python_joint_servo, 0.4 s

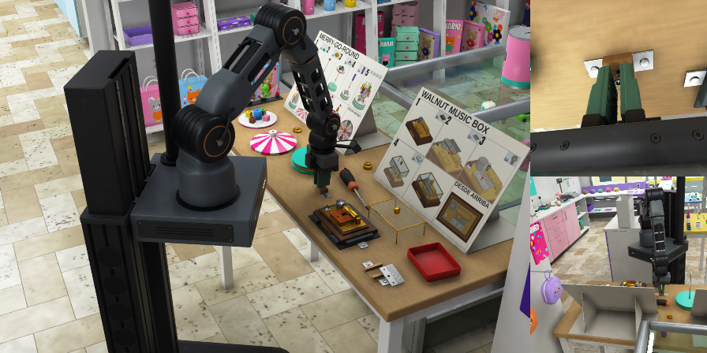R joints -48 44 115 1 20 15, 323 294 37, -1 0 -100, 53 -85 0, 8. Torso joints 586. Base. Camera 400 -1330 1027, -13 85 -51, 99 13 -3
arm.servo_j([-0.838, 0.775, 2.013, 0.018, 0.357, 0.261])
arm.gripper.move(0.008)
torso.move(0.586)
base.move(0.000, 0.000, 0.000)

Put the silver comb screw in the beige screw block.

arm.servo_j([-0.841, 0.792, 2.007, -0.007, 0.349, 0.288])
arm.gripper.move(0.000)
